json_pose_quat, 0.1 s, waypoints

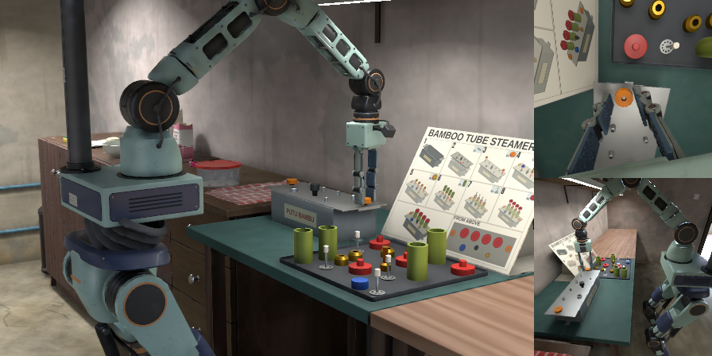R 590 -37 900, 0 0 -100, -95 -31 0, 39. Base. Camera -650 -1540 1283, 53 83 -17, 84 -54 -1
{"arm": {"position": [0.590, -0.037, 0.900], "rotation": [0.000, -0.808, 0.589, 0.002], "gripper": 0.039}, "base": [0.000, 0.000, 0.000]}

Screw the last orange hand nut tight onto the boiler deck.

{"arm": {"rotation": [0.002, -0.983, 0.186, 0.002]}}
